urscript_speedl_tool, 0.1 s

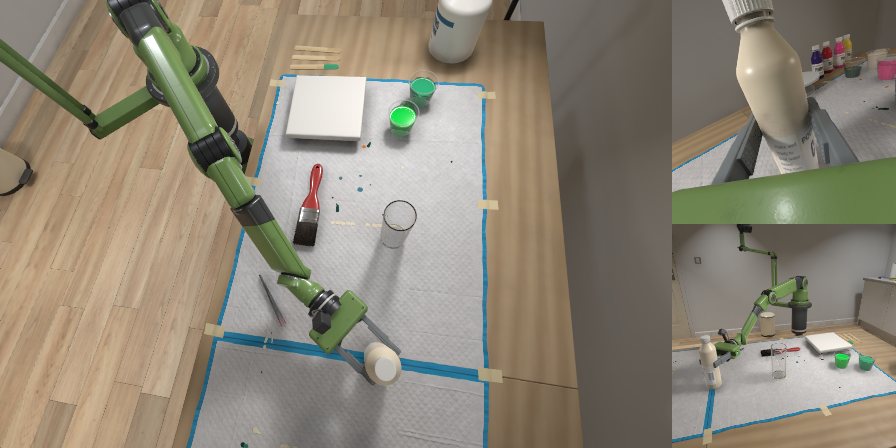R 41 599 -64, 73 0 -68, -68 0 -73, 54. Camera 1466, -7 94 33, 100 8 0

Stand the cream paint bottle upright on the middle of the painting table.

speedl(in_tool([-0.020, 0.000, 0.000, 0.00, 0.00, 0.00]), a=5)
rq_move(137)
